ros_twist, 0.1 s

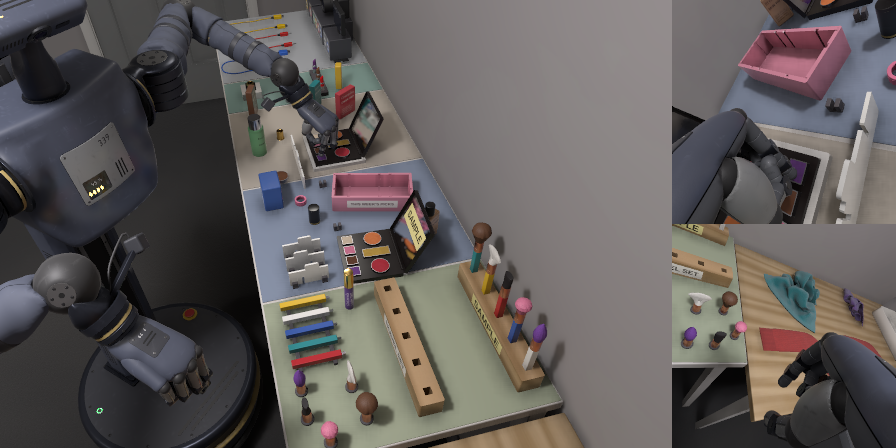R 530 -241 1039, 0 0 -100, 99 17 0, 16, tips 15 25 124, 15 69 126, 7 44 74, -10 40 66, -22 40 59. L 280 502 853, 0 0 -100, -100 1 0, 0, tips 21 -44 80, 17 -47 124, 6 -44 75, -10 -40 66, -22 -39 60. Base. Camera 935 -458 1735, -39 60 -70, 86 51 -4

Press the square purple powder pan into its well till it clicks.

right_twist: {linear: {x: 0.000, y: 0.000, z: 0.000}, angular: {x: 0.00, y: 0.00, z: 0.00}}
right_gripper: {position: 0.016}
right_thumb: {thumb_x: 0.000, thumb_y: 0.000, thumb_z: 0.000}
right_index: {index_x: 0.000, index_y: 0.000, index_z: 0.000}
right_middle: {middle_x: 0.000, middle_y: 0.000, middle_z: 0.000}
right_ring: {ring_x: 0.000, ring_y: 0.000, ring_z: 0.000}
right_little: {little_x: 0.000, little_y: 0.000, little_z: 0.000}
left_twist: {linear: {x: -0.089, y: 0.089, z: 0.024}, angular: {x: -0.03, y: -0.02, z: 0.01}}
left_gripper: {position: 0.000}
left_thumb: {thumb_x: 0.000, thumb_y: 0.000, thumb_z: 0.000}
left_index: {index_x: 0.000, index_y: 0.000, index_z: 0.000}
left_middle: {middle_x: 0.000, middle_y: 0.000, middle_z: 0.000}
left_ring: {ring_x: 0.000, ring_y: 0.000, ring_z: 0.000}
left_little: {little_x: 0.000, little_y: 0.000, little_z: 0.000}
cmd_vel: {linear: {x: 0.000, y: 0.000}, angular: {z: 0.00}}
